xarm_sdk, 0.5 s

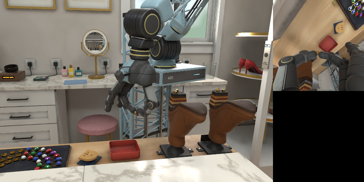R 435 -455 198, -9 -2 -100, -96 -28 9, 5, tips 0 -17 158, 30 94 176, 0 11 160, -30 95 176. Camera 987 -836 436, -80 56 -24, 57 82 1
arm.set_servo_cartesian([435.2, -455.0, 198.3, 174.9, 0.5, -73.7])
arm.set_gripper_position(27)
arm.move_thumb(0.0, -17.4, 157.8)
arm.move_index(30.3, 94.3, 176.3)
arm.move_middle(0.0, 10.7, 159.7)
arm.move_ring(-30.3, 94.6, 176.3)

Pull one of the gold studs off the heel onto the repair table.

arm.set_servo_cartesian([431.8, -506.5, 83.8, 172.2, 0.1, -28.0])
arm.set_gripper_position(0)
arm.move_thumb(0.0, -11.3, 153.9)
arm.move_index(30.3, 94.2, 176.3)
arm.move_middle(0.0, 0.7, 153.7)
arm.move_ring(-30.3, 94.6, 176.2)
